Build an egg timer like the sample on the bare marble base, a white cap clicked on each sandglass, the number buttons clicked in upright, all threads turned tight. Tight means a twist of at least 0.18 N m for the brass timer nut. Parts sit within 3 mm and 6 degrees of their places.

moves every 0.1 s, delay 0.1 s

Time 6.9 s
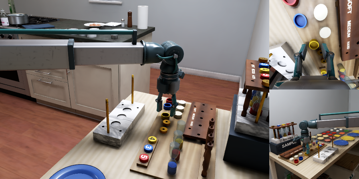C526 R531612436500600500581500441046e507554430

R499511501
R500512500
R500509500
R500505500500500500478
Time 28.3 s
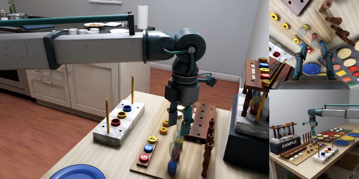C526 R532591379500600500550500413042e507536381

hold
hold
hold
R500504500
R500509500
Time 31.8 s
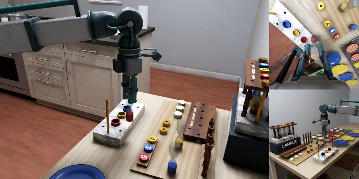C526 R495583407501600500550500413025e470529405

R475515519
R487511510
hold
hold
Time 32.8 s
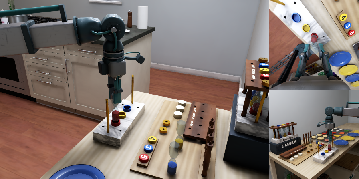C526 R484588415500600500550500413025e460534411

R500507500
R500508500
R500508500
R500508500
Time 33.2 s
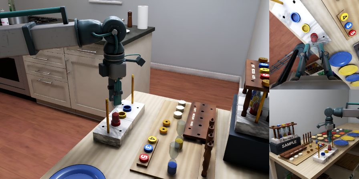C526 R484590415499600499550500413025e460535411

R500508500
R500507500
hold
hold
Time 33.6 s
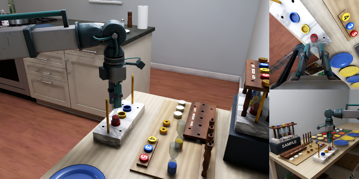C526 R484593415499600499550500413025e460538411

hold
R500501500500500500512
hold
hold
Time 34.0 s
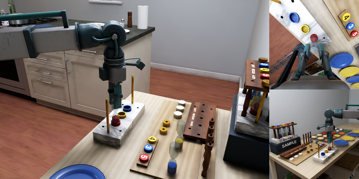C526 R484593415500600499550500413025e460538411

hold
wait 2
R500496500
R500490500
R500479500
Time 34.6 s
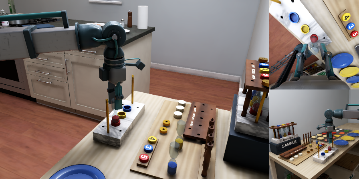C526 R484593415499600499550500413037e460538411

R500467499
R503463496
R510470487
R521481476
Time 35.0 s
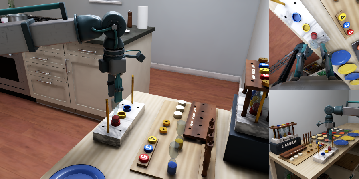C526 R485584414500600499550500413037e460531411

R533491463
R542497452500500500503
R547499446
R550500443500500500504
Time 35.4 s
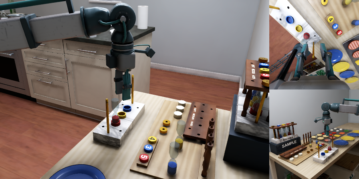C526 R493580405499600500550500413037e469526403

R550500442
R550502442
R550507443
R547515446500500499500
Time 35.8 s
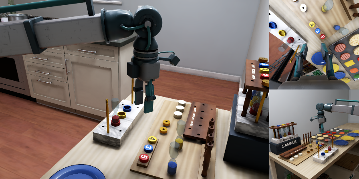C526 R509580387499600500550500413041e485526387

R543526451
R535531459
R525529470
R516521481
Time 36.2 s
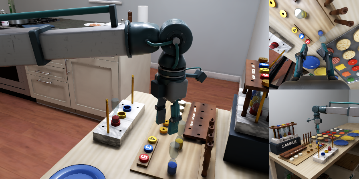C526 R524586371500600500550500413041e499532373

hold
hold
R501502499
hold
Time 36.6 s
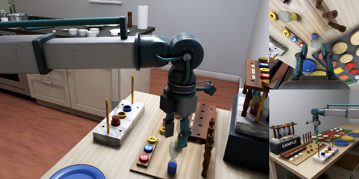C526 R528591366500600500550500413041e503536369

hold
hold
R500504500
R500508500
R500514500
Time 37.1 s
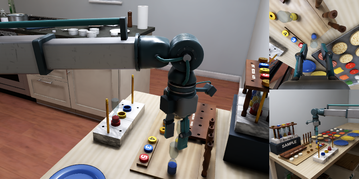C526 R528592366500600500550500413041e503537369

R500517500
R500517500
R500514500
R500510500
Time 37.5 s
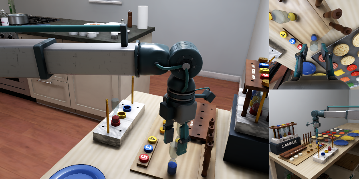C526 R528597366500600500550500413041e503541369

hold
R500503500
hold
R500501500500500500480
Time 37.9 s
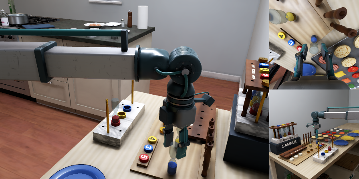C526 R528599366500600500550500413041e503543369

hold
hold
hold
hold
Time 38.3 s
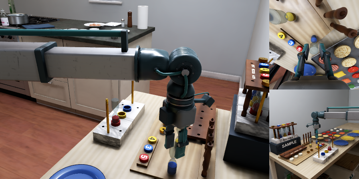C526 R528599366500600500550500413026e503543369

hold
R500497500
R500491500
R498479503
R496465509
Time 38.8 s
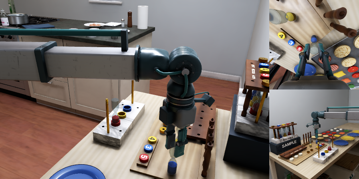C526 R528599366500600500550500413025e503542369

R491458520
R484459534
R478469547
R474481557
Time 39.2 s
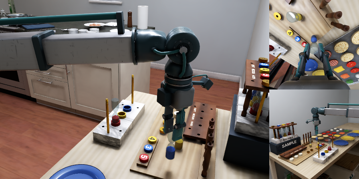C526 R526587371500600500550500413025e501532374

R472491562
R471496564
R470499564
R470500565
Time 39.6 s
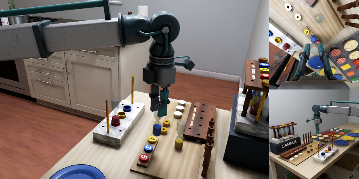C526 R517582390500600499550499413025e492528390

R470500565
R471500565
R471500564
R470500564
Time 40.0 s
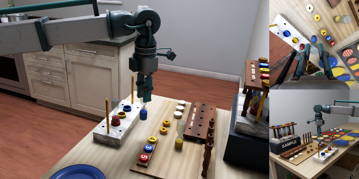C526 R507582410500600499550499413025e482528408

R471503562
R473509558
R478514547
R485515534
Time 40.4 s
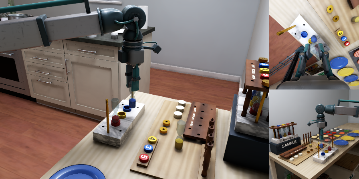C526 R498583430500600499550499413025e473529425

R491512520
R496507510
hold
hold
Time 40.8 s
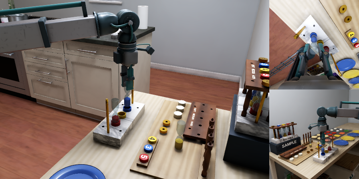C526 R493587439500600500550500413025e469533432

hold
R500501500
R500502499
R500504499
R500506499
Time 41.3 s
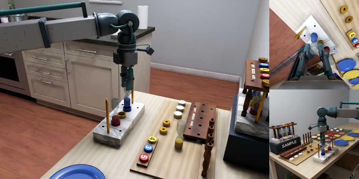C526 R493588439500600500550500413025e469533432

R500507500
R499508500
R499508500
R500507500
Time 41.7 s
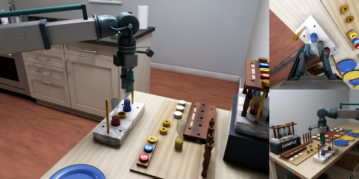C526 R493590439500600500550500413025e469535432

R500507500
R500507500
R500505500501500499500
R500503500
